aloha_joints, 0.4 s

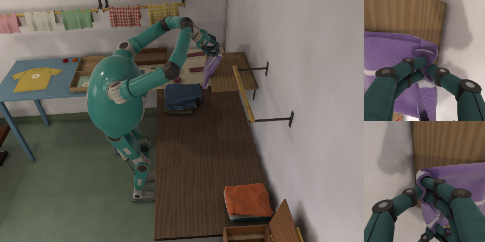R joints 122 41 -66 81 70 -91 -115, 600 -22 1273, 72 0 -70, -70 -1 -72, 0, tips 0 -8 145, 12 4 147, -12 4 147. L joints 113 52 -61 93 -111 90 64, 600 99 1246, 71 -1 -70, 70 1 71, 1, tips 0 12 144, 12 -4 146, -12 -8 144. Torso joints 471. Base. Camera 332 -1594 2170, 2 74 -67, 100 -7 -5
[1.971, 0.913, -1.060, 1.621, -1.943, 1.577, 1.115, 0.01, 0.000, 0.012, 0.144, 0.012, -0.004, 0.146, -0.012, -0.008, 0.144, 2.132, 0.712, -1.157, 1.422, 1.223, -1.584, -2.000, 0.00, 0.000, -0.008, 0.145, 0.012, 0.004, 0.147, -0.012, 0.004, 0.147, 0.471, 0.000, 0.000, 0.000]

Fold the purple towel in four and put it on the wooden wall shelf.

[1.956, 0.862, -1.083, 1.489, -2.007, 1.491, 1.044, 0.00, 0.000, -0.002, 0.138, 0.012, 0.008, 0.140, -0.012, -0.001, 0.142, 2.113, 0.660, -1.178, 1.277, 1.162, -1.496, -2.081, 0.00, 0.000, 0.009, 0.136, 0.012, -0.011, 0.140, -0.012, -0.012, 0.139, 0.471, 0.000, 0.000, 0.000]
